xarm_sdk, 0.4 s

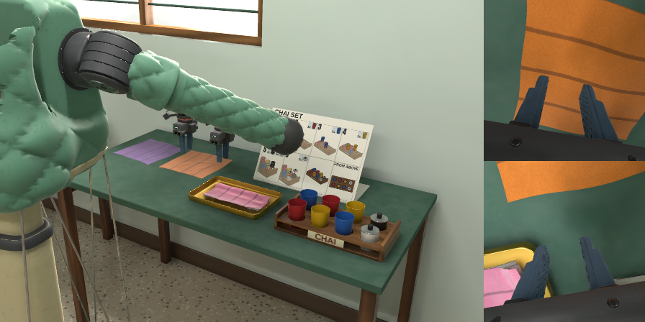R 758 -172 862, 0 0 -100, 100 -8 0, 36. L 773 11 865, 0 0 -100, 100 -8 0, 36. Base. Camera -855 -1087 1626, 82 42 -39, 46 -89 1
right.set_servo_cartesian([758.5, -171.7, 862.3, -179.9, -0.1, 85.6])
right.set_gripper_position(277)
left.set_servo_cartesian([772.5, 11.2, 864.7, -180.0, 0.0, 85.6])
left.set_gripper_position(280)
base.move(0.0, 0.0, 0.0)

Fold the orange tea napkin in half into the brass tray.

right.set_servo_cartesian([803.2, -110.2, 844.4, -180.1, -0.1, 85.6])
left.set_servo_cartesian([817.0, 73.1, 847.2, -180.1, -0.1, 85.7])
base.move(0.1, 0.2, 0.0)
